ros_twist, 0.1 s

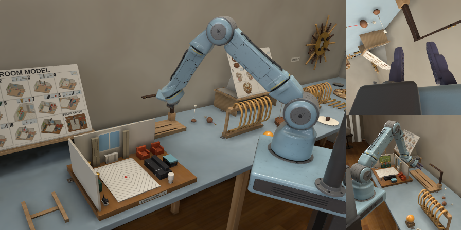R 612 -180 184, 25 -78 -57, 96 15 22, 34. Base. Camera 176 1079 702, 30 -87 -40, -93 -35 7

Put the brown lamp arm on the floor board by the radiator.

twist: {linear: {x: 0.076, y: -0.166, z: 0.040}, angular: {x: 0.44, y: 0.17, z: -1.04}}
gripper: {position: 0.034}
cmd_vel: {linear: {x: 0.000, y: 0.000}, angular: {z: 0.00}}
